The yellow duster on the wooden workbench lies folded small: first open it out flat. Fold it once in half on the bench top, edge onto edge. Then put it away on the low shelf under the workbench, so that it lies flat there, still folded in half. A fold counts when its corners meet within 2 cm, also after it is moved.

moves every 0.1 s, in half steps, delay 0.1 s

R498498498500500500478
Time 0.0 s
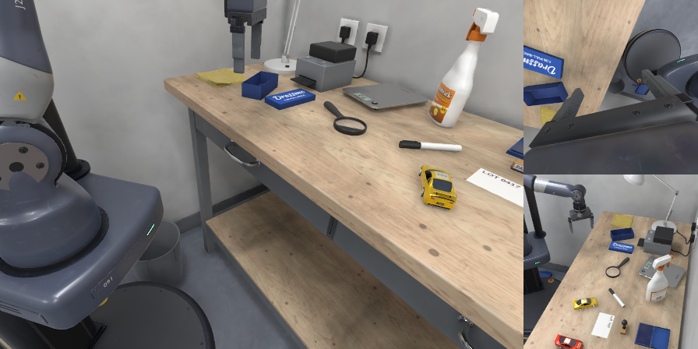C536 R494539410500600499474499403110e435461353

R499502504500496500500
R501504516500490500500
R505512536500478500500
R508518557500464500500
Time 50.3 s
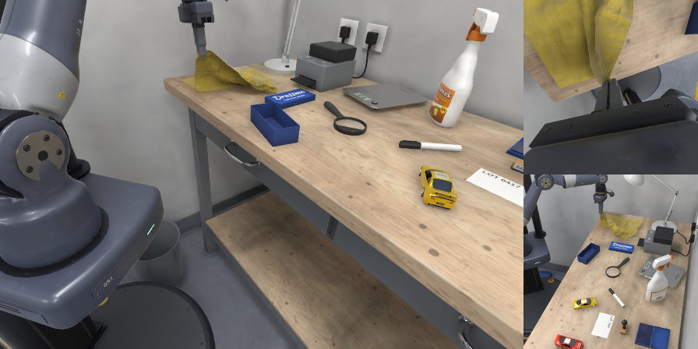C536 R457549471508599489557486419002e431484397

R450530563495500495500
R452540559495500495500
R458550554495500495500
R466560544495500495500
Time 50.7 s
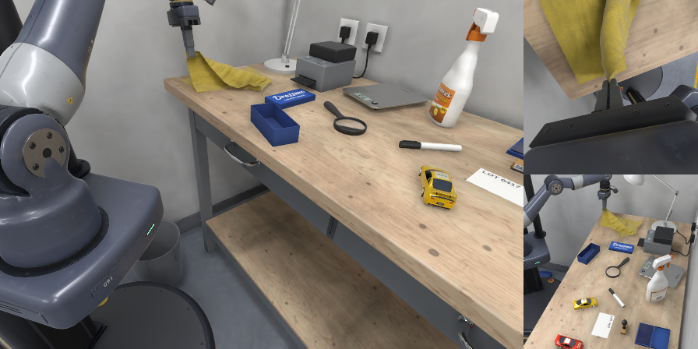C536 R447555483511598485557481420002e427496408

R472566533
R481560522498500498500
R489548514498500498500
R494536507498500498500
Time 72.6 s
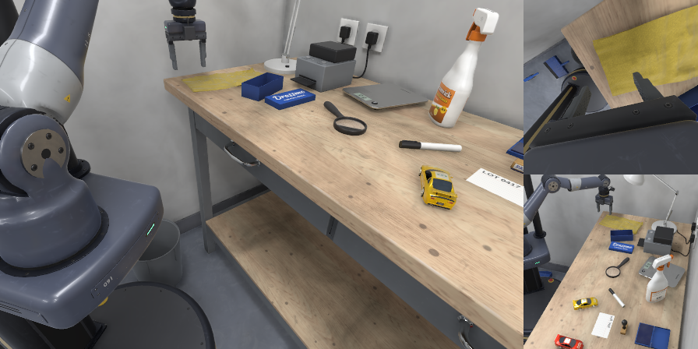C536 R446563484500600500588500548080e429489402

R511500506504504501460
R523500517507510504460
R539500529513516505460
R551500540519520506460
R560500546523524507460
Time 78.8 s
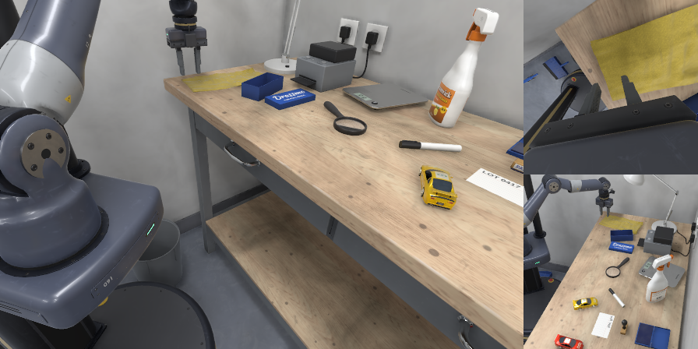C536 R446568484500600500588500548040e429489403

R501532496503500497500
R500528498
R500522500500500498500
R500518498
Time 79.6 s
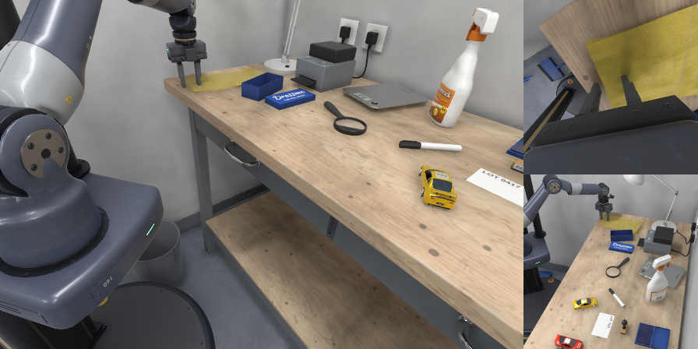C536 R446577483503600501588497548040e429491404

hold
R500504498500500500497
hold
hold
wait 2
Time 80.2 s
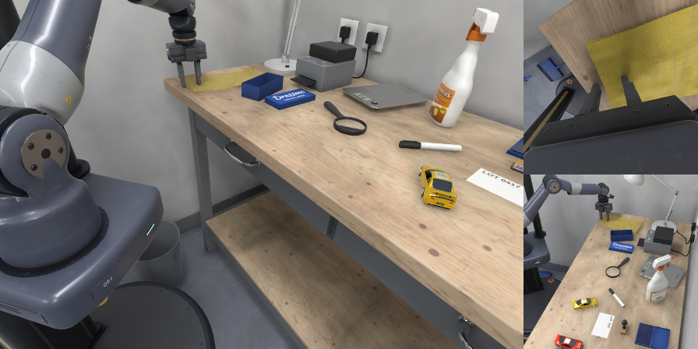C536 R446577484503600502588497548039e429491404

R501504496500500502497
hold
R499504496500500502497
hold
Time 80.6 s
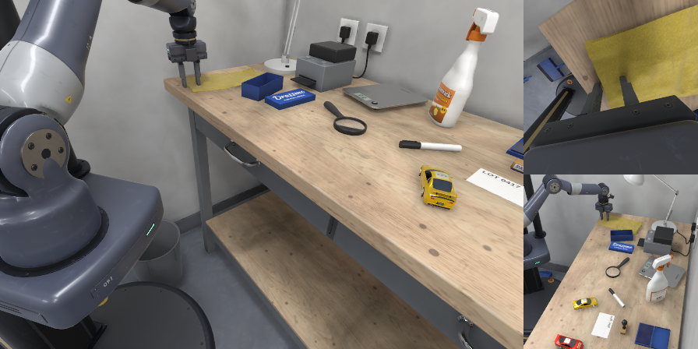C536 R446577484503600502588497548032e429491404

R499504496498500500497
hold
R498504498500500502497
hold
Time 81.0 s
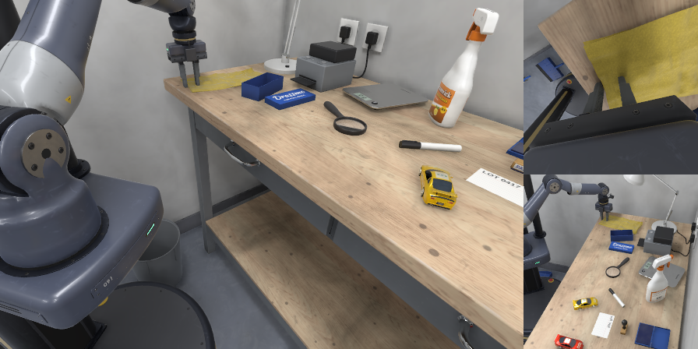C536 R446577484503600502588496548027e429491404

R501504496500500502497
hold
R499504496498500502497
hold
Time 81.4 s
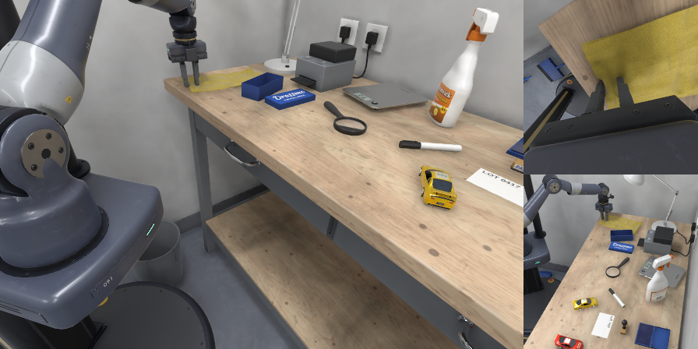C536 R446577484503600502588497548022e429491404

R498504498500500500497
hold
R499504496500500502497
hold
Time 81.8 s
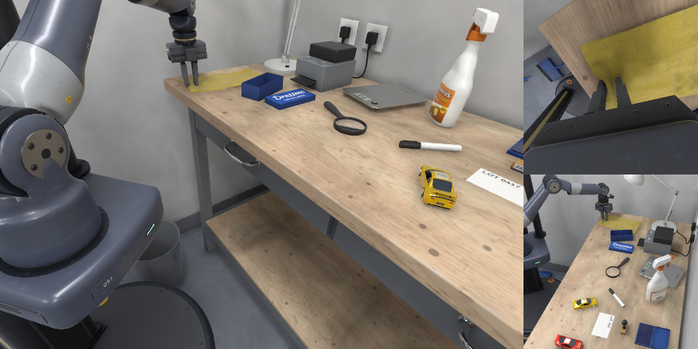C536 R446577484503600502588496548017e429491404

R499504496500500502497
hold
R498504498498500500497
hold
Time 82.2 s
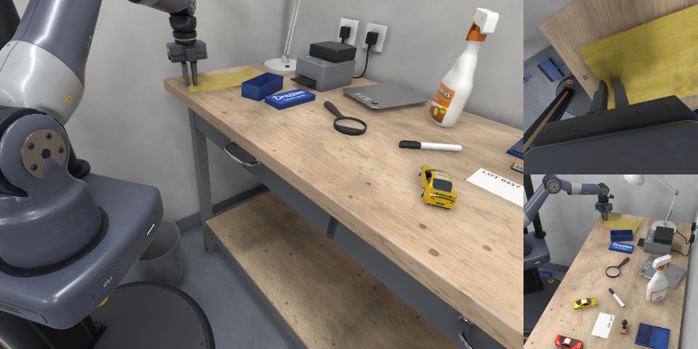C536 R446577483503600502588497548012e429490404

R498504498500500502497
hold
R501506496500500500497
hold
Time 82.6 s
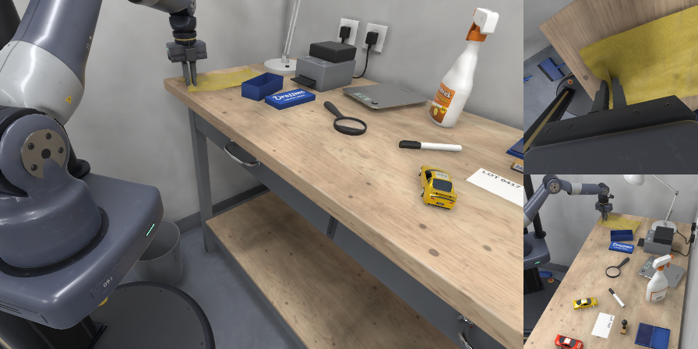C536 R446577484502600502588497548007e429491404

hold
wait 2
R500504498500500502497
hold
R503494497
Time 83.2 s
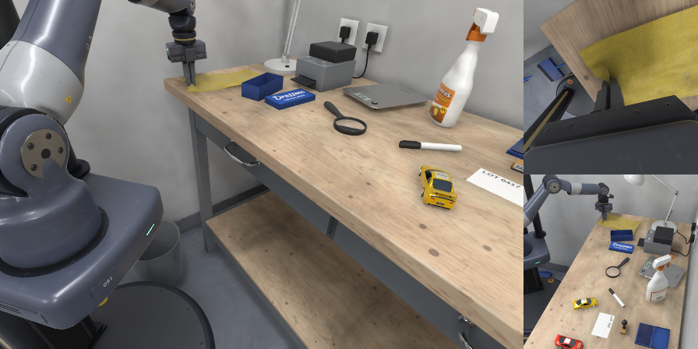C536 R446577484502600502588497548004e429491404

R501480496
R500458498498500502497
R498444498497500503500
R499454496
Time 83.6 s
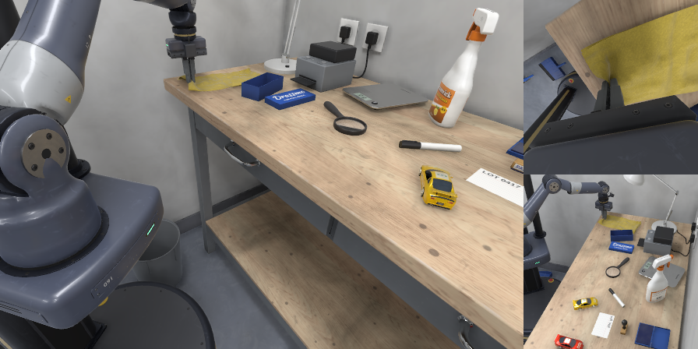C536 R446571483501600500588499548003e429489403

R499466496
R498482498
hold
hold
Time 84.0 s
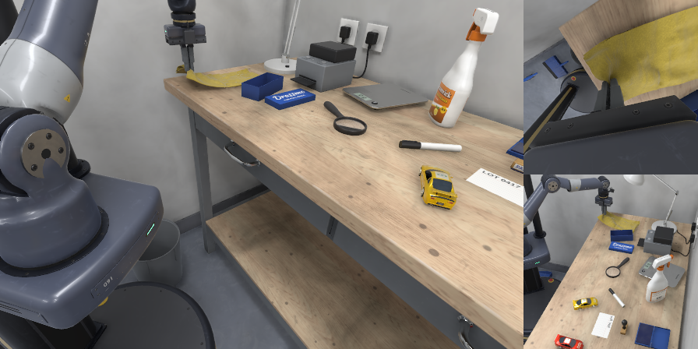C536 R445565483501600500588500548003e429488402

hold
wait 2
R499488494
R497472487503500497500
R493452476506498493500
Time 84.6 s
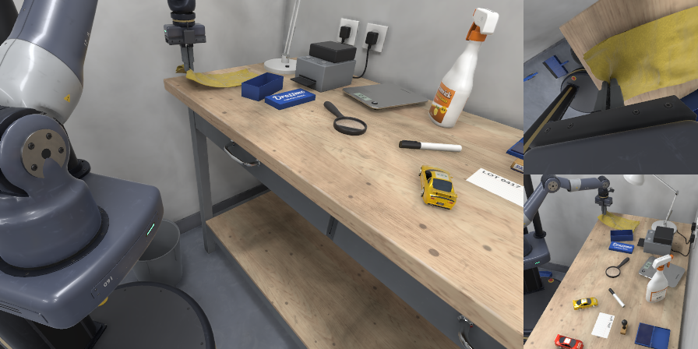C536 R445564483500600500588500548003e429488401

R491434467506498489500
R490426459506498489500
R489424455504498489500
R489424448504498491500
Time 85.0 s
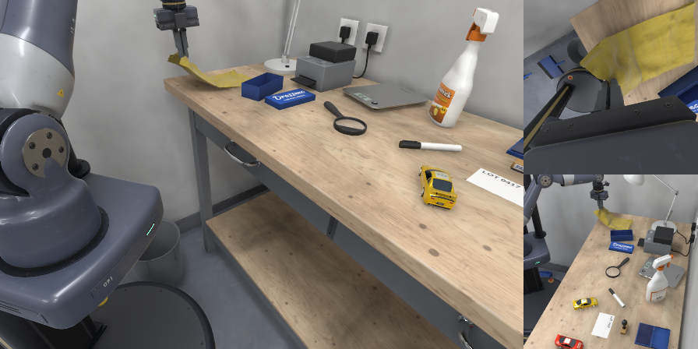C536 R443552477507600505587491549003e425478392

R488428442504498493500
R488430434503496495500
R489434428503496495500
R490442424501496496500
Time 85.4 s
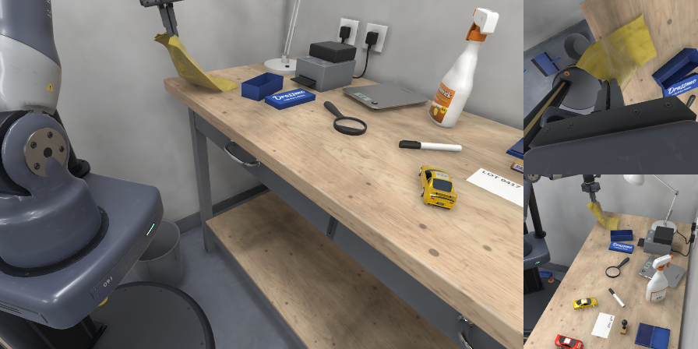C536 R441536464513599508585485550003e421467376

R490458422501496496500
R494506433500494498500
R498554444500494500500
R500582463500494500500
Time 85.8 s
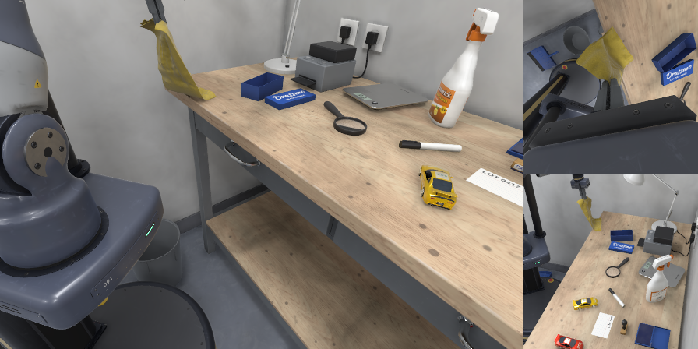C536 R438529449515598510583482553003e419461360

R502592474500494500500
R502596482
R503600488
R501600494
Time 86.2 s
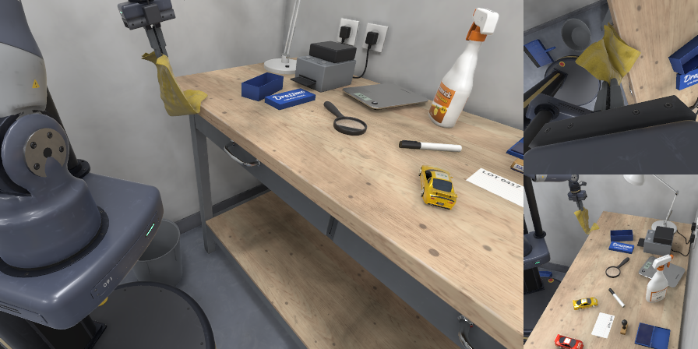C536 R439549443515598510581482556003e419460359

R501598496
R498596498502498498500
R498600498
R500598498502500498500
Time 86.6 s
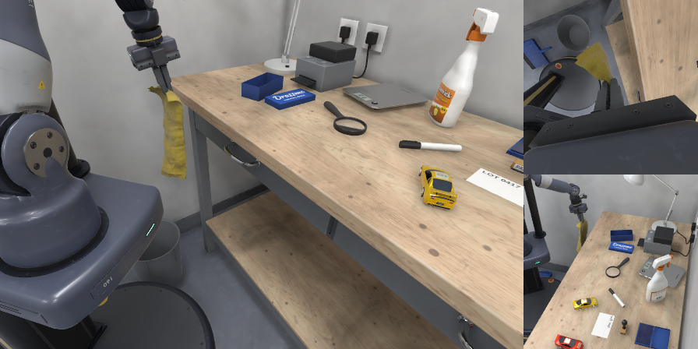C536 R439574442515598511580481557003e421465371

R500600498
R500594498502500498500
R500584498
R500558498500500498500
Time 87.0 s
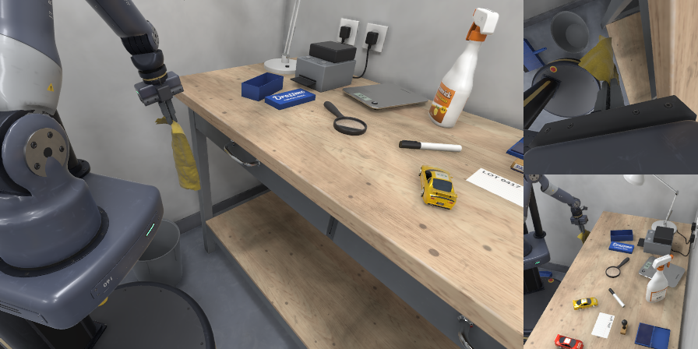C536 R439595442516598512580480557003e422472384

R500536498500500498500
R500516498
hold
hold
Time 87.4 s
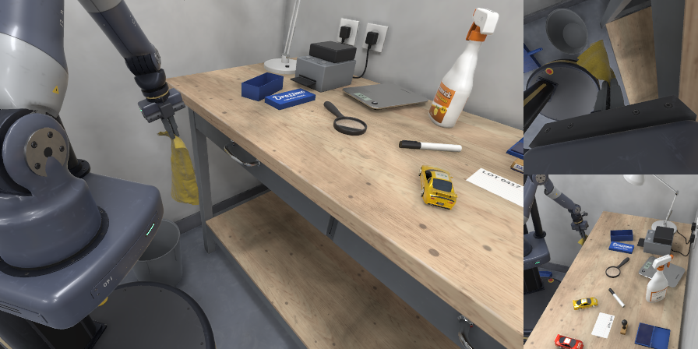C536 R439602442517598512580479557003e422475388

hold
hold
hold
hold
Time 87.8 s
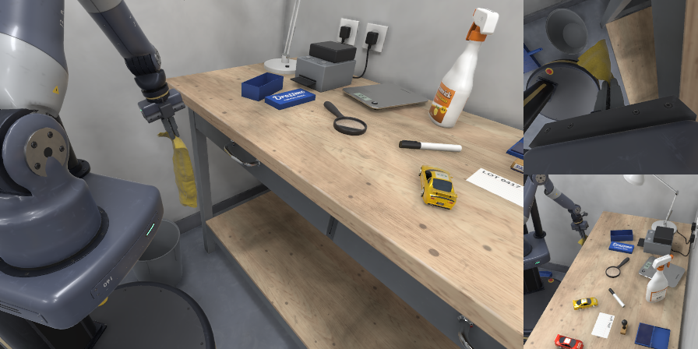C536 R439602442517598512580479557003e423475388

R500500498
R500506498e500508500
R500514498e500516500
R500522498e500526500
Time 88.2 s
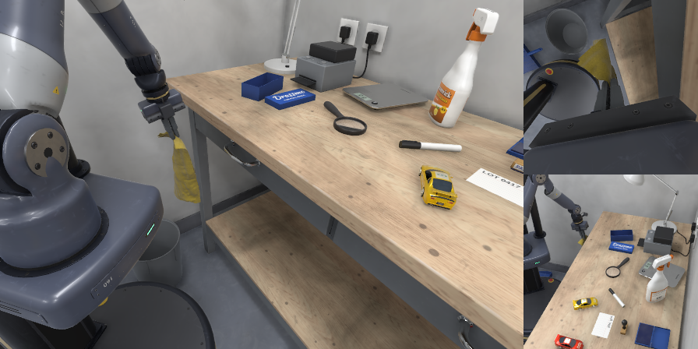C536 R439603442517598512580479557003e423475388

R500530498e500534500
R500538498e500540500
R500546498e501544504
R500550498e500546508
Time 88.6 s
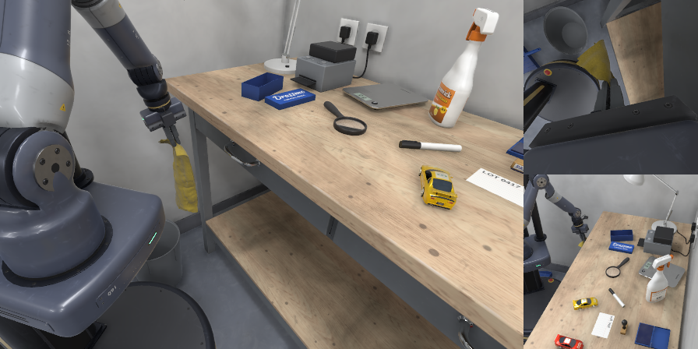C536 R439610442517598512580479557003e423482388

R500546500e501544506
R500542500e500542502
R500538498e500540500
R500536498e500538498
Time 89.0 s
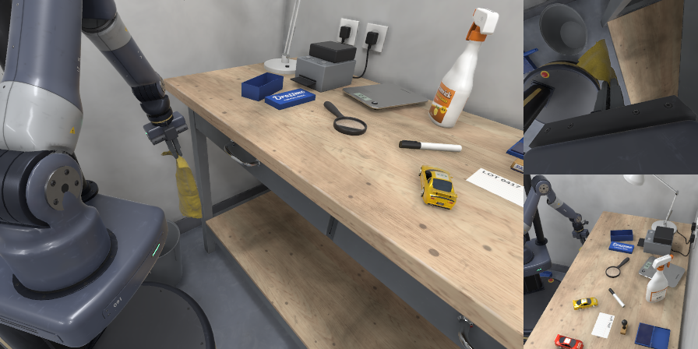C536 R439620442517598512580479557003e423492389

R500536498e500540498
R500540498e500542500
R500538498e500540500
R500540500e500540502
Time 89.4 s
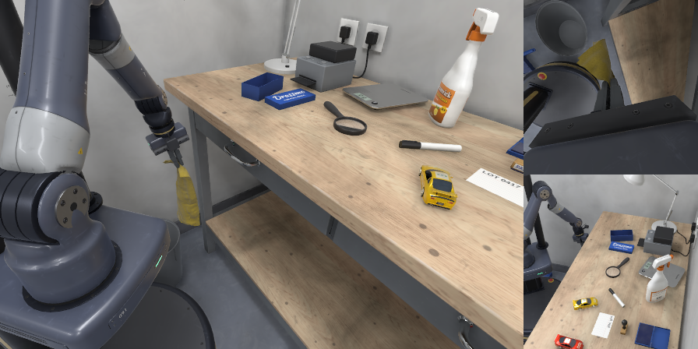C536 R439629442517598512580479557003e423501389

R500540500e500542502
R500538498e500540498
R498540498e500542498
R500542498e500544500
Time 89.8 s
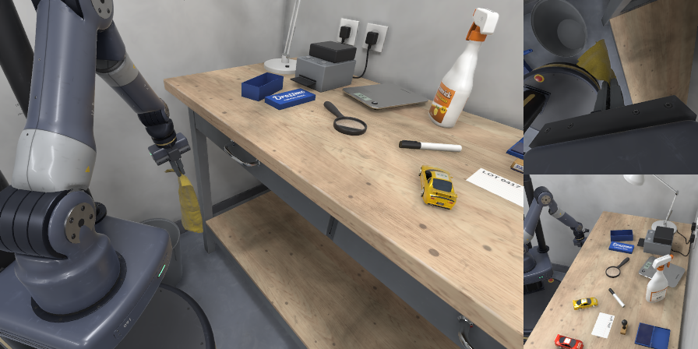C536 R439638442517598512580479557003e423510389

R500544498e500544502
R500540498e500542500
R500538500e500540500
R500538500e500540500
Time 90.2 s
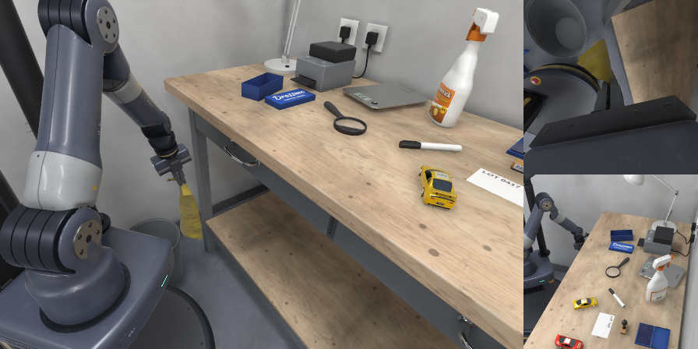C536 R439648442517598512580479557003e423519389

R500540498e500540500
R500538498e500540500
R500536498e500538498
R500540500e500540500
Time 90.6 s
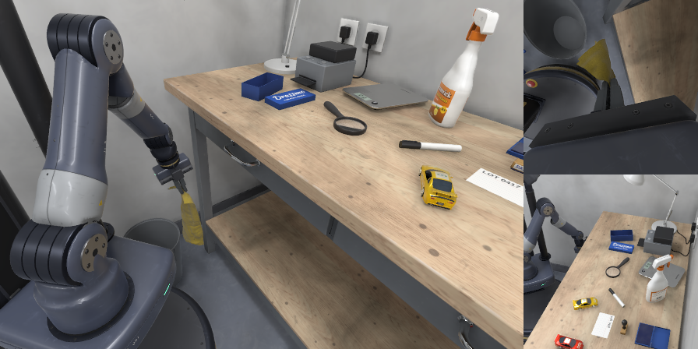C536 R439656442517598512580479557003e423528389

R500542498e500542502
R500538498e500540500
R500538498e500540500
R500534500e500538498
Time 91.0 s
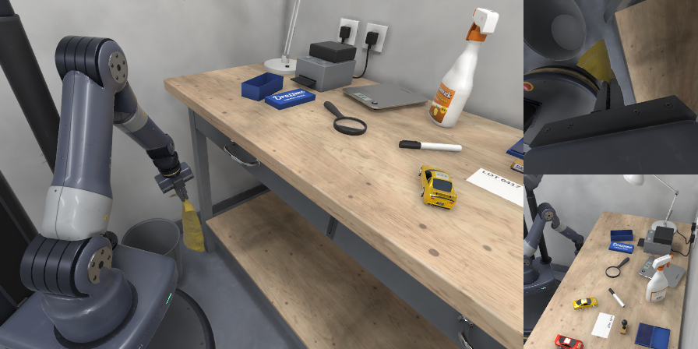C536 R439665442517598512580479557003e423537389

R500528500e499534494
R500518500e500526492
R500510498e499514496
hold
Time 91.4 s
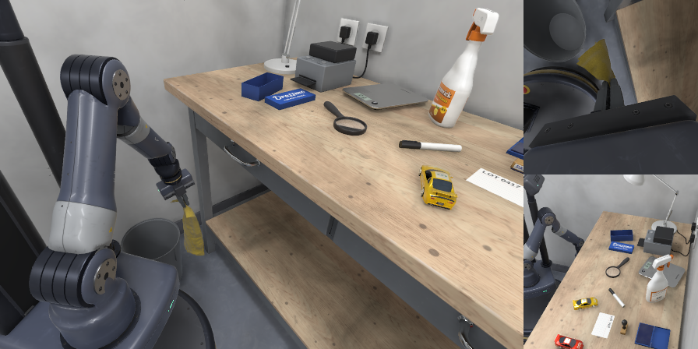C536 R439672442517598512580479557003e422544388

hold
hold
hold
hold
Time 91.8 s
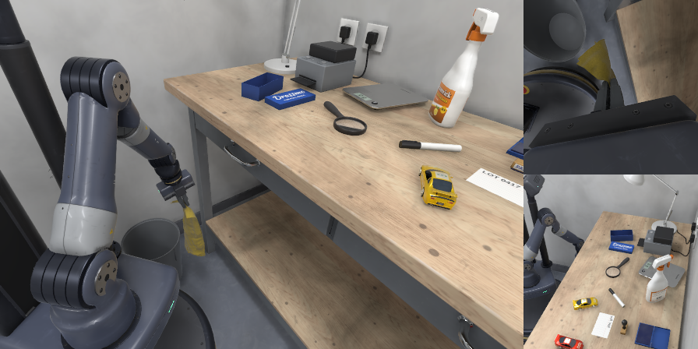C536 R439672442517598512580479557003e422545388

hold
R502500500
R510500508503500495500
R524500520508500490500
R544500534515502479500
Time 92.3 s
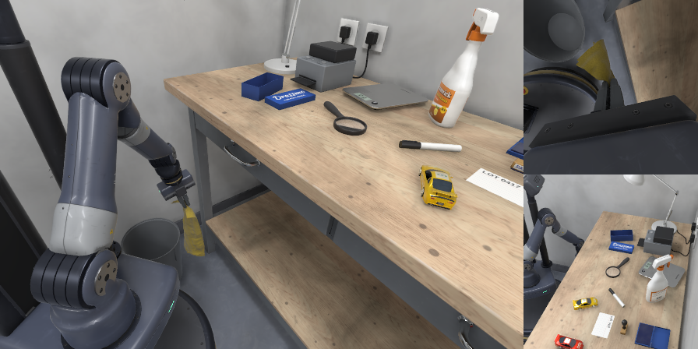C536 R440672443519597513579478556003e423545388

R563500550521502470500
R573498561524500466500
R576498563526500465500
R576498563526502465500
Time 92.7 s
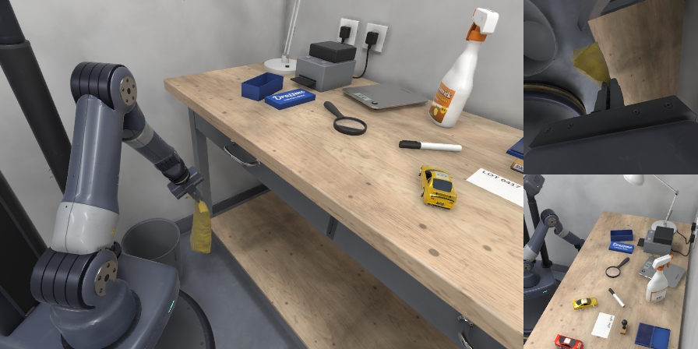C536 R452672453537590524573456552003e424549393

R576498563526502463500
R578498564526502463500
R580498564526502463500
R582498565526502463500
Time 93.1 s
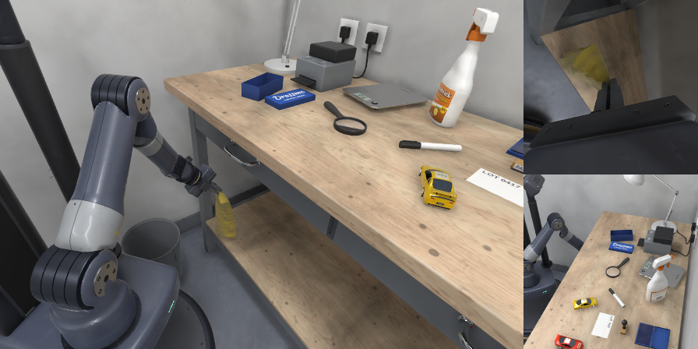C536 R469673466558571539559430540003e427558402

R578498566526502463500
R582496567526502463500
R582496567524502462500
R584498567522502466500
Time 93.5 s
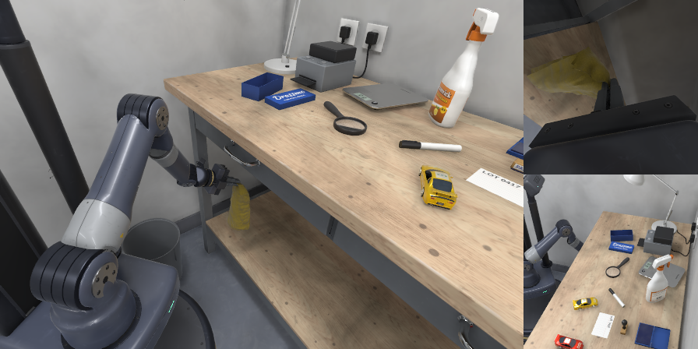C536 R486673481575545549538411525003e433573411

R582498567521502470500
R582498565518500475500
R580498566515500479500
R580498566512500480500
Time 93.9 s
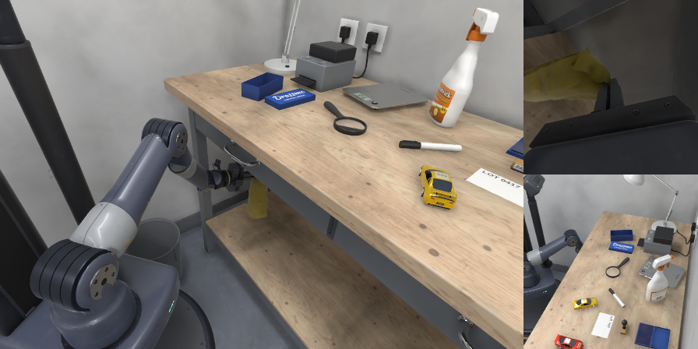C536 R504673495583520552517402511003e441592418

R578498564512500482500
R575498561512500484500
R563504550509500486500
R522528519501498496500
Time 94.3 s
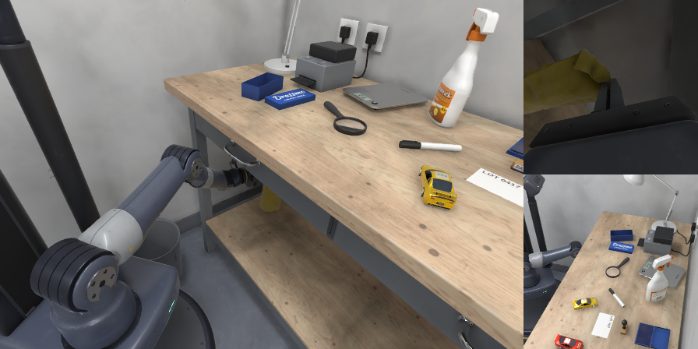C536 R521673510585505553504400502003e448614420

R482550490494498507500
R460558475491500514500
R453564470488502520500
R448564466487500524500
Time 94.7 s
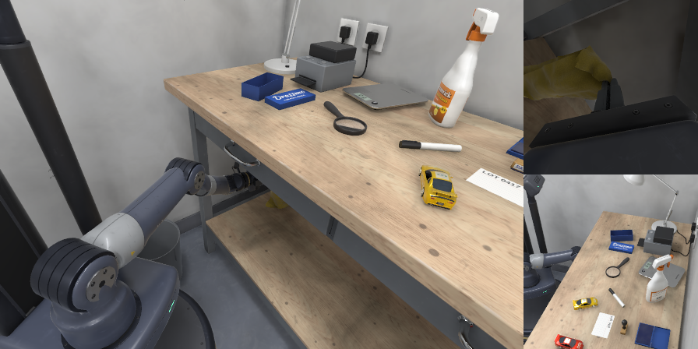C536 R520682510584509553507400505003e448621420

R446562466485500523500
R448562464482500527500
R446564464481500531500
R444564464479500532500
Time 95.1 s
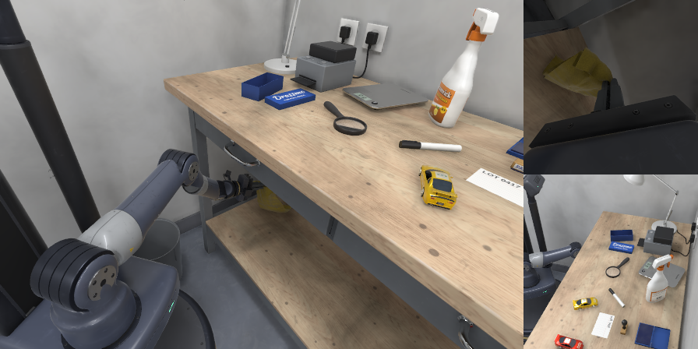C536 R509696503580530551525405516003e444614421

R444564464478500534500
R444562464478500536500
R446560466476500536500
R448558466476500538500
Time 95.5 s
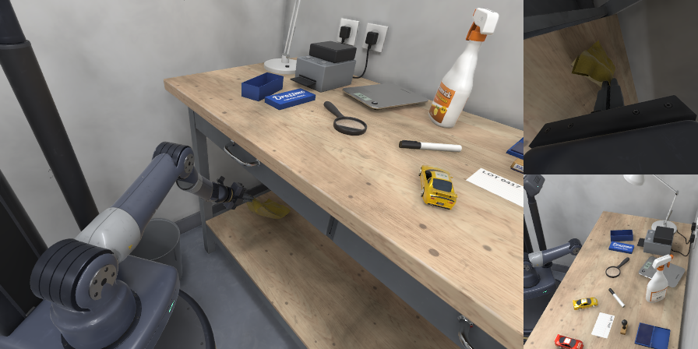C536 R497711495570557544548418530003e441609421

R452552467477500538500
R457546470478500536500
R461542473476500536500
R461542473476500538500
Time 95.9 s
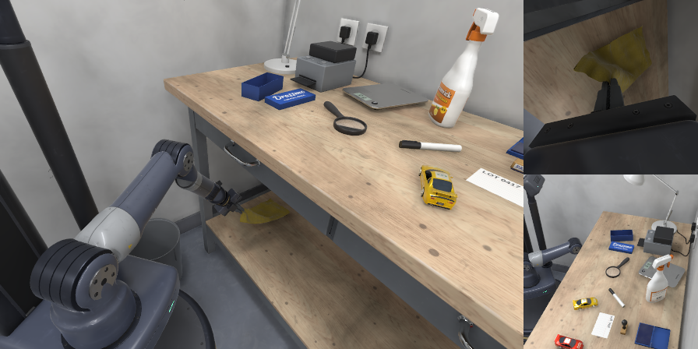C536 R486722488551580532567440543003e441607421

R458540475477500538500
R460538475478500536500
R462536476478500536500
R466532478480500535500
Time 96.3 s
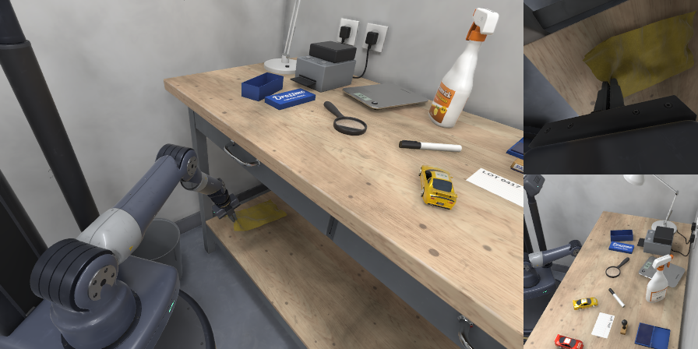C536 R478731483527595516580468551003e444612421

R469528481482500529500
R475522484484498525500
R480518488490498520500
R490510492494500511500
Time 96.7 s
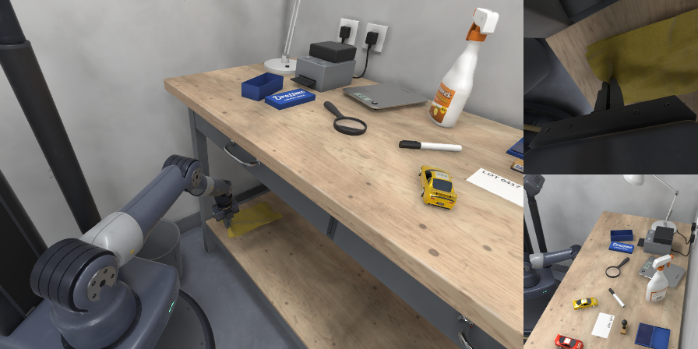C536 R471738479505600503584494554003e447620420

hold
hold
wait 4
R498500502
hold
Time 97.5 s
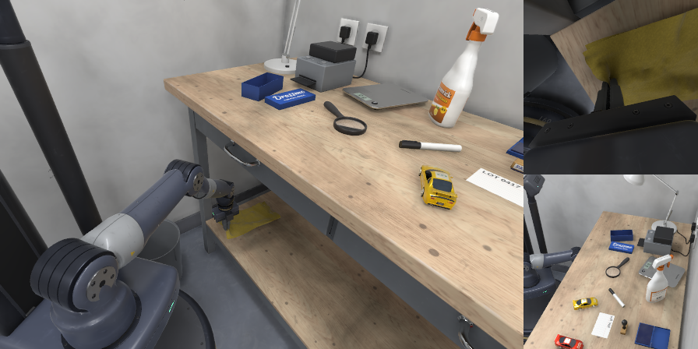C536 R470739478500600500584500554003e447623420

hold
R500498498
R500498498500500500531
hold
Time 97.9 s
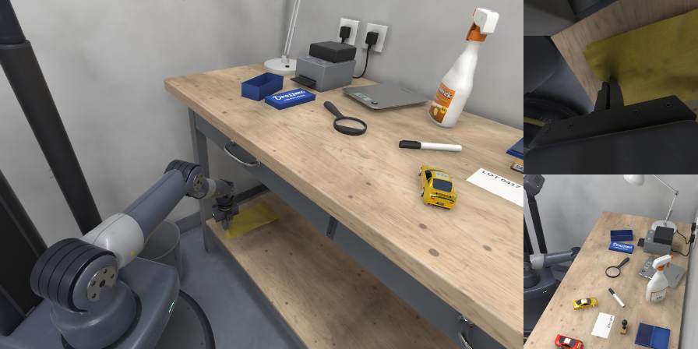C536 R470739478500600500584500554003e447624420

hold
hold
hold
hold
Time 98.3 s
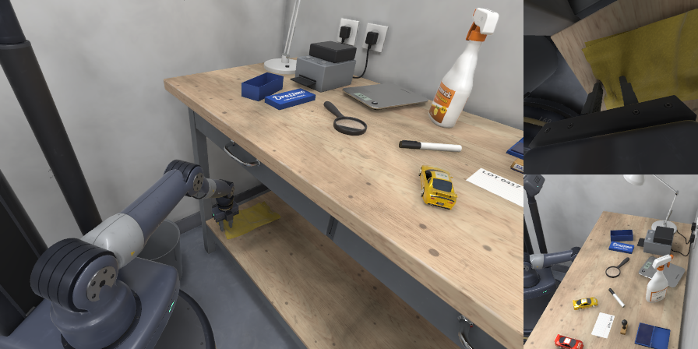C536 R470739478500600500584500554034e447624420

R500496500
R500488500502500498500
R498478498503500497500
R495462495503500495500
R490452490506500491500
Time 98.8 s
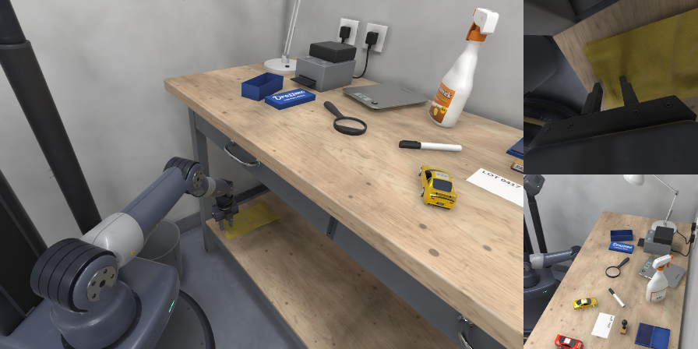C536 R469737478501600501584498554034e447620420

R478450477506500491500
R467452464506500491500
R455454452506500489500
R447456442506500489500
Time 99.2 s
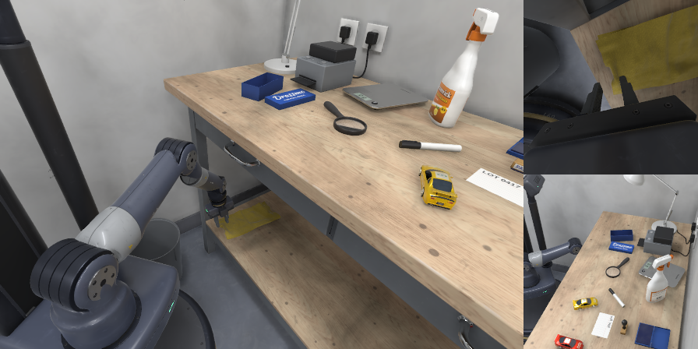C536 R465727473508600505584490553034e443603420

R444456435506500491500
R444456435506500491500
R449462442504500491500
R456468450504500493500
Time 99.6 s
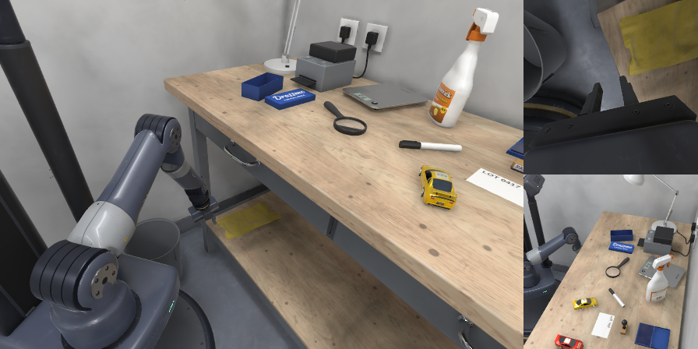C536 R453717460516598511583481553034e435584417

R471478465503502495500
R482484478
R492492490
R497498495
